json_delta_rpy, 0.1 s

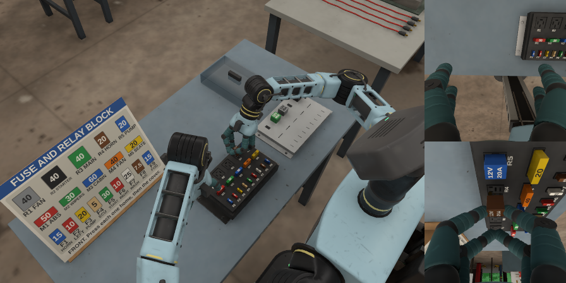R 460 -58 105, 1 46 -89, -100 1 0, 17, tips 18 -16 130, 19 17 131, -19 5 127, -19 -5 127. L 379 202 254, 0 0 -100, 0 -100 0, 112, tips 19 66 131, 19 -66 131, -19 -66 131, -19 66 131. Base. Camera 96 441 1026, 39 -42 -82, -75 -66 -2

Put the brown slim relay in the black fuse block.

{"right": {"position": {"x": 0.3, "y": -0.2, "z": -2.2}, "rotation": {"roll": -0.2, "pitch": 0.2, "yaw": 0.0}, "grip": 0.01}}
